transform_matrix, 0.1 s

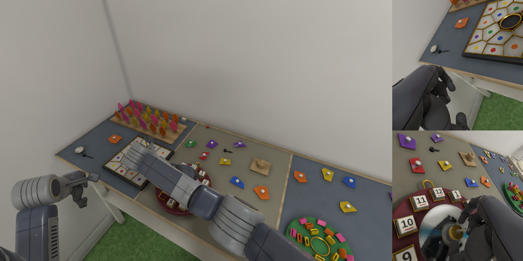R 477 95 816, 1 -2 -100, 33 -94 3, 19, tips 17 23 107, 18 70 108, 7 43 67, -10 41 60, -22 41 53. L 385 413 839, 0 0 -100, -86 -50 0, 25, tips 16 -19 106, 16 -75 107, 6 -44 74, -10 -40 66, -21 -39 60. Base. Camera 116 -11 1413, 74 12 -66, 14 -99 -2
right matrix: 0.943 0.334 0.010 0.477 0.334 -0.942 -0.023 0.095 0.001 0.025 -1.000 0.816; gripper: 0.019; thumb: 0.017 0.023 0.107; index: 0.018 0.070 0.108; middle: 0.007 0.043 0.067; ring: -0.010 0.041 0.060; little: -0.022 0.041 0.053
left matrix: 0.502 -0.865 -0.002 0.385 -0.865 -0.502 -0.002 0.413 0.001 0.003 -1.000 0.839; gripper: 0.025; thumb: 0.016 -0.019 0.106; index: 0.016 -0.075 0.107; middle: 0.006 -0.044 0.074; ring: -0.010 -0.040 0.066; little: -0.021 -0.039 0.060
base: 0.000 0.000 0.000

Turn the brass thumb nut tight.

right matrix: 0.855 0.518 0.014 0.478 0.519 -0.855 -0.019 0.094 0.002 0.024 -1.000 0.816; gripper: 0.018; thumb: 0.017 0.024 0.107; index: 0.017 0.070 0.107; middle: 0.007 0.043 0.073; ring: -0.010 0.041 0.062; little: -0.021 0.039 0.057
left matrix: 0.503 -0.865 -0.002 0.384 -0.865 -0.503 -0.002 0.413 0.001 0.002 -1.000 0.839; thumb: 0.016 -0.018 0.107; middle: 0.006 -0.044 0.075; ring: -0.010 -0.040 0.067
